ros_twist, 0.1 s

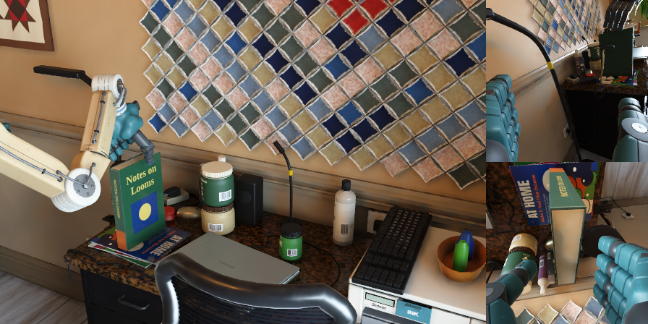R 599 -299 1090, 41 9 -91, 8 99 13, 92, tips 0 -61 180, 43 57 183, 14 57 183, -14 57 183, -43 57 183. L 587 355 994, 51 -85 -7, -85 -49 -21, 156, tips 0 97 180, 43 -93 183, 14 -93 183, -14 -93 183, -43 -93 183. Camera -656 -1390 1716, 81 45 -38, 48 -88 -1

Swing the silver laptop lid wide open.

right_twist: {linear: {x: -0.061, y: -0.161, z: 0.034}, angular: {x: 0.20, y: -0.09, z: -0.59}}
right_gripper: {position: 0.093}
right_thumb: {thumb_x: 0.000, thumb_y: 0.000, thumb_z: 0.000}
right_index: {index_x: 0.000, index_y: 0.000, index_z: 0.000}
right_middle: {middle_x: 0.000, middle_y: 0.000, middle_z: 0.000}
right_ring: {ring_x: 0.000, ring_y: 0.000, ring_z: 0.000}
right_little: {little_x: 0.000, little_y: 0.000, little_z: 0.000}
left_twist: {linear: {x: 0.000, y: 0.001, z: 0.000}, angular: {x: 0.00, y: 0.00, z: 0.00}}
left_gripper: {position: 0.156}
left_thumb: {thumb_x: 0.000, thumb_y: 0.000, thumb_z: 0.000}
left_index: {index_x: 0.000, index_y: 0.000, index_z: 0.000}
left_middle: {middle_x: 0.000, middle_y: 0.000, middle_z: 0.000}
left_ring: {ring_x: 0.000, ring_y: 0.000, ring_z: 0.000}
left_little: {little_x: 0.000, little_y: 0.000, little_z: 0.000}
